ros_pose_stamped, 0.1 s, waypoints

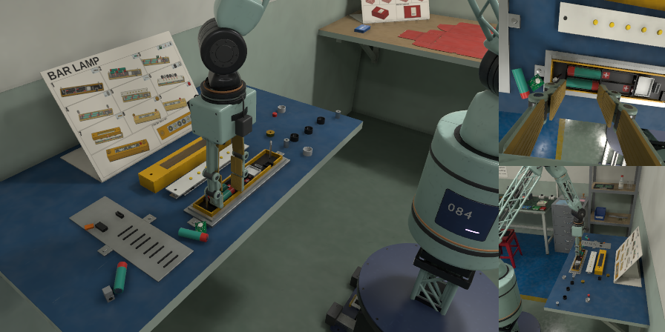R 510 -468 831, 0 0 -100, -100 1 0, 64. Base. Camera 1061 3 1408, -66 -49 -58, -60 80 0
pose: {position: {x: 0.5096, y: -0.4684, z: 0.8308}, orientation: {x: 0.705, y: -0.709, z: 0.001, w: 0.002}}
gripper: {position: 0.0638}
base: {forward: 0.0000, left: 0.0000, turn_left: 0.000}

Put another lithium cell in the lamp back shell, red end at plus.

pose: {position: {x: 0.5094, y: -0.4685, z: 0.8312}, orientation: {x: 0.702, y: -0.713, z: 0.002, w: 0.001}}
gripper: {position: 0.0780}
base: {forward: 0.0001, left: 0.0002, turn_left: 0.000}
